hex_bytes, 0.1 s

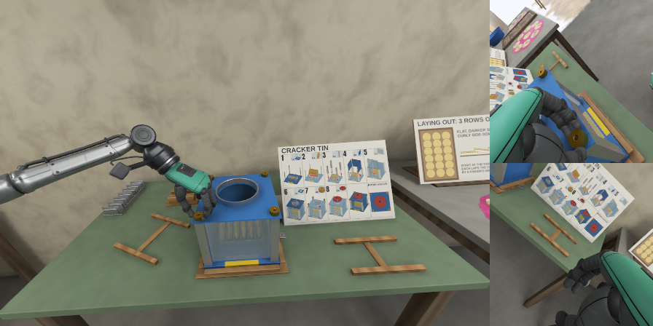R 456 273 35, -1 100 1, -13 -1 99, 31, tips 15 24 124, 23 70 125, 7 70 125, -10 40 66, -22 39 59. L -137 304 350, 0 100 0, -99 0 15, 20, tips 15 -26 124, 24 -62 125, 6 -59 126, -10 -40 66, -21 -39 59. Base. Head 23 17. Camera 514, -3 43 90, 100 6 0

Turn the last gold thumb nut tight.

800800800800800800AE28008008008008008008008008008008008008008008008047F88017FE7FE9B9FB48037937CA7FF83C7E67F38357D780080080080C8007F1800800800800800
